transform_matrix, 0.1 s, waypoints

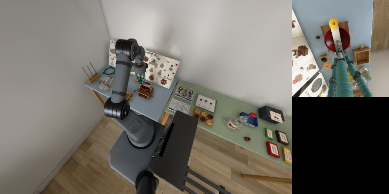R 325 -437 159, -1 0 -100, -53 85 0, 34. Camera -26 106 846, 27 -49 -83, -88 -48 0
matrix: -0.850 -0.527 -0.006 0.325 -0.527 0.850 -0.001 -0.437 0.006 0.002 -1.000 0.159; gripper: 0.034

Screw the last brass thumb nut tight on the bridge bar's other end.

matrix: -0.847 -0.532 -0.007 0.325 -0.532 0.847 0.000 -0.437 0.007 0.004 -1.000 0.177
